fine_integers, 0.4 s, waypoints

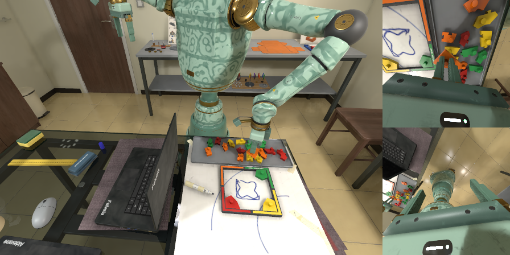R 386 -144 1207, 0 0 -100, 0 -100 0, 110. L 194 455 832, 0 0 -100, -89 -45 0, 11. Base. Camera 734 708 1390, -49 -60 -63, -76 65 -3
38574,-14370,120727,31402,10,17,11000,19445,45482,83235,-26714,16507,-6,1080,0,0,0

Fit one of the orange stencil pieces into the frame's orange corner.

38673,-14309,120744,31413,0,-17,11000,29860,43811,81735,-19818,24306,-60,680,27,-9,-10
